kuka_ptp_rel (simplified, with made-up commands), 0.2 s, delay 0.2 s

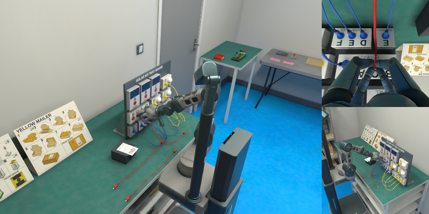R joints 84 -101 -7 142 13 -8 -34, 518 -107 191, 82 2 -57, 38 72 58, 13, tips 0 -16 159, 12 0 158, 0 16 157, -16 0 158. Torso joints 585. Base. Camera -444 1044 1214, 49 -69 -53, -80 -60 4

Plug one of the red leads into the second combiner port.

PTP_REL {A1 -0.53, A2 0.30, A3 0.49, A4 -0.67, A5 0.18, A6 0.24, A7 0.12}
GRIP(0.0)
